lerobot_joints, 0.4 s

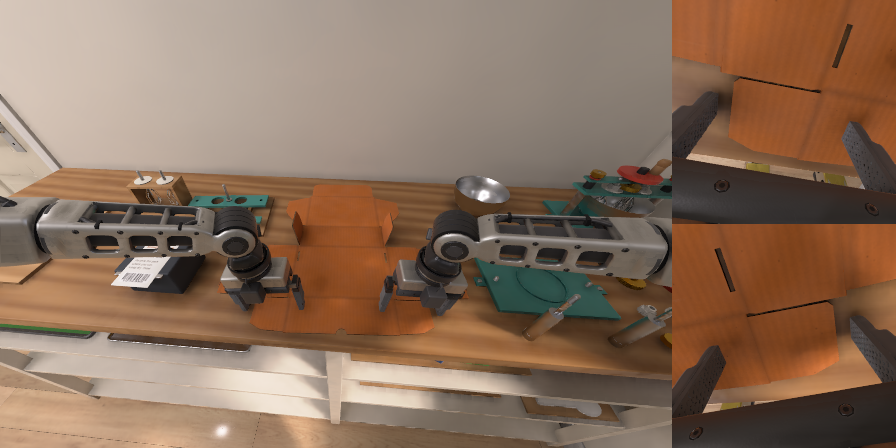R joints 77 48 -100 114 75 -71 71, 376 -156 22, 1 9 -100, -3 -100 -9, 110. L joints 83 42 -107 111 79 -67 70, 384 133 22, 0 -9 -100, -2 -100 9, 110. Torso joints 480. Base. Head 0 42. Camera 124 0 480, 74 0 -67, 0 -100 0
{"right_j1.pos": 77.4, "right_j2.pos": 47.6, "right_j3.pos": -99.9, "right_j4.pos": 114.5, "right_j5.pos": 75.4, "right_j6.pos": -71.2, "right_j7.pos": 70.6, "right_grip.pos": 100, "left_j1.pos": 83.2, "left_j2.pos": 41.8, "left_j3.pos": -106.6, "left_j4.pos": 111.4, "left_j5.pos": 78.9, "left_j6.pos": -67.4, "left_j7.pos": 70.4, "left_grip.pos": 100, "t1.pos": 480.3, "forward.pos": 0.0, "left.pos": 0.0, "turn_left.pos": 0.0, "pan.pos": 0.1, "tilt.pos": 42.1}

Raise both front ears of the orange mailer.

{"right_j1.pos": 76.6, "right_j2.pos": 47.4, "right_j3.pos": -100.3, "right_j4.pos": 113.9, "right_j5.pos": 74.8, "right_j6.pos": -70.6, "right_j7.pos": 70.5, "right_grip.pos": 100, "left_j1.pos": 83.5, "left_j2.pos": 41.3, "left_j3.pos": -108.0, "left_j4.pos": 110.9, "left_j5.pos": 78.9, "left_j6.pos": -66.3, "left_j7.pos": 70.3, "left_grip.pos": 100, "t1.pos": 480.6, "forward.pos": 0.0, "left.pos": 0.0, "turn_left.pos": 0.0, "pan.pos": 0.1, "tilt.pos": 42.1}
